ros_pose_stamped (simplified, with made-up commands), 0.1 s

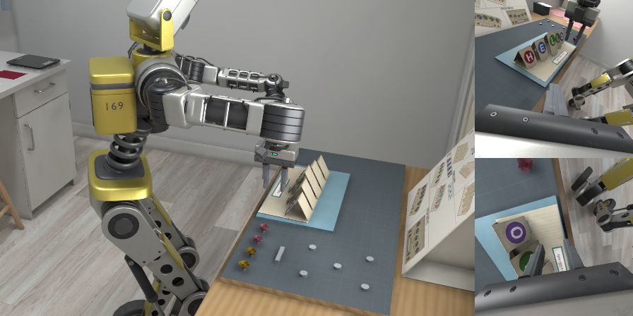R 346 -175 79, 0 0 -100, -83 56 0, 37. L 457 116 109, -16 -87 -47, -98 18 0, 0. Base. Camera -120 -1441 817, 24 86 -44, 97 -26 3
right_pose: {position: {x: 0.3461, y: -0.1750, z: 0.0792}, orientation: {x: -0.467, y: 0.884, z: -0.001, w: 0.002}}
right_gripper: {position: 0.0374}
left_pose: {position: {x: 0.4567, y: 0.1161, z: 0.1085}, orientation: {x: 0.549, y: -0.658, z: 0.329, w: 0.396}}
left_gripper: {position: 0.0000}
base: {forward: 0.0000, left: 0.0000, turn_left: 0.000}

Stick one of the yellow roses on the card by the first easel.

right_pose: {position: {x: 0.3160, y: -0.2234, z: 0.0785}, orientation: {x: -0.467, y: 0.884, z: -0.002, w: -0.001}}
left_pose: {position: {x: 0.4565, y: 0.1160, z: 0.1084}, orientation: {x: 0.550, y: -0.658, z: 0.328, w: 0.396}}
base: {forward: -0.0001, left: 0.0002, turn_left: 0.000}
